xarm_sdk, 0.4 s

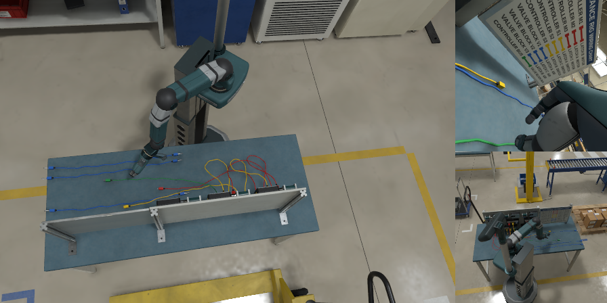R -103 -573 987, -33 -28 -90, 6 -96 27, 11, tips 15 28 124, 15 66 126, 6 44 74. Base. Camera 463 -910 2802, -10 37 -92, 85 51 11
arm.set_servo_cartesian([-103.3, -573.0, 987.5, 163.3, 19.4, -2.2])
arm.set_gripper_position(102)
arm.move_thumb(14.7, 28.3, 124.1)
arm.move_index(14.9, 65.7, 125.7)
arm.move_middle(6.4, 43.8, 73.9)
base.move(0.0, 0.0, 0.0)

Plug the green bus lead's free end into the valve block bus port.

arm.set_servo_cartesian([-184.6, -637.4, 958.0, 168.6, 37.7, 8.8])
arm.set_gripper_position(105)
arm.move_thumb(14.8, 28.2, 124.1)
arm.move_index(14.6, 66.1, 125.5)
arm.move_middle(6.0, 44.1, 74.1)
base.move(0.4, 0.0, 0.0)
